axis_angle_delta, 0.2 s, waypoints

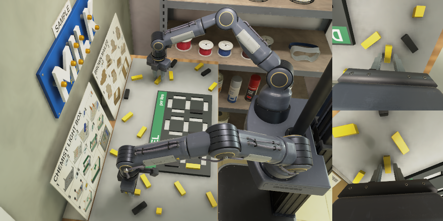R 610 -295 922, 0 0 -100, -92 40 0, 32. L 630 323 922, 0 0 -100, 5 100 0, 32. Base. Camera 452 813 2008, 7 -63 -77, -99 -11 1

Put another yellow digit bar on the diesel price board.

right position: 0.0 0.0 -1.0; rotation: 0.53 -0.55 -0.64 0.5
left position: 0.1 0.0 -1.0; rotation: -0.69 -0.07 -0.72 0.4
